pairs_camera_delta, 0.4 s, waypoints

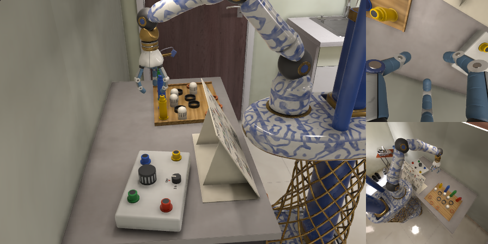R -111 -132 1241, 3 86 51, -5 51 -86, 65, tips 0 -40 147, 35 20 147, -35 20 147. Base. Camera 1552, -3 -86 -51

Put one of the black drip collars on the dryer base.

position x=+8 y=-83 z=+125 rotation rx=+0.6 ry=+7.6 rz=+5.1 grip=+1 thumb thumb_x=+0 thumb_y=+0 thumb_z=+0 index index_x=+0 index_y=+0 index_z=+0 middle middle_x=+0 middle_y=+0 middle_z=+0 | base forward=+0 left=+0 turn_left=+0.0
